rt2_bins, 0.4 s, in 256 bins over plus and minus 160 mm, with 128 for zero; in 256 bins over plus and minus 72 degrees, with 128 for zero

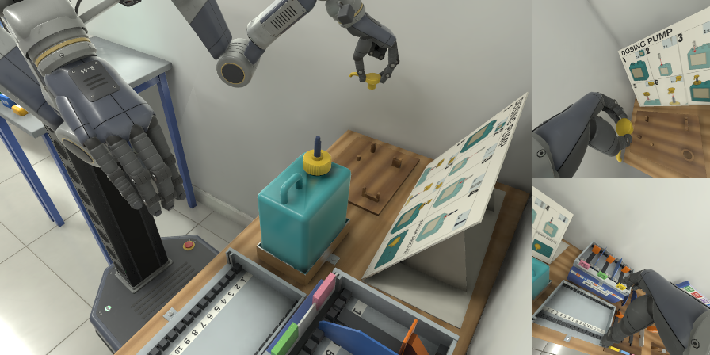R 517 -152 397, 0 0 -100, 100 0 0, 96, tips 15 -12 123, 21 106 124, 4 106 125, -13 107 122, -28 104 102. L 491 439 273, 0 0 -100, -74 -67 -1, 26, tips 15 -25 124, 23 -66 126, 5 -66 125, -10 -43 56, -22 -41 51. Base. Camera 878 -307 694, -53 53 -66, 74 67 -5

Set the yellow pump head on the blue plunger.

0 128 128 128 128 128 128 0 128 128 128 128 128 128 128 128 128 128 128 128 128 128 128 138 62 160 128 128 128 225 128 128 128 128 128 128 128 128 128 128 128 128 128 128 128 128 128 128
